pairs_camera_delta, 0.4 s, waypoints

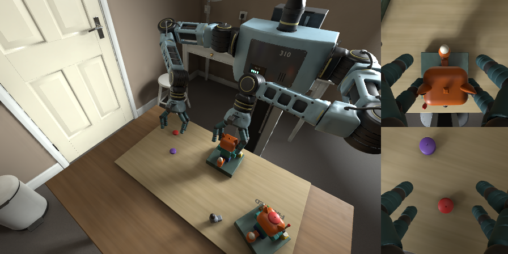R -77 0 804, -13 91 39, -95 -23 22, 77, tips 19 -47 131, 19 47 131, -19 47 131, -19 -47 131. L 136 59 637, -25 87 42, -80 -43 42, 77, tips 19 46 131, 19 -47 131, -19 -33 132, -19 36 133. Base. Camera 650, 1 -70 -71

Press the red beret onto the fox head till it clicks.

R: position x=-1 y=+17 z=+20 grip=-26 thumb thumb_x=+0 thumb_y=+12 thumb_z=+0 index index_x=+0 index_y=-13 index_z=+0 middle middle_x=+0 middle_y=-13 middle_z=+0 ring ring_x=+0 ring_y=+13 ring_z=+0 | L: position x=+2 y=+5 z=+6 rotation rx=+1.6 ry=-0.1 rz=+0.2 grip=-1 thumb thumb_x=+0 thumb_y=+0 thumb_z=+0 index index_x=+0 index_y=+0 index_z=+0 middle middle_x=+0 middle_y=+14 middle_z=-2 ring ring_x=+0 ring_y=-16 ring_z=-2 | base forward=+0 left=+0 turn_left=+0.0
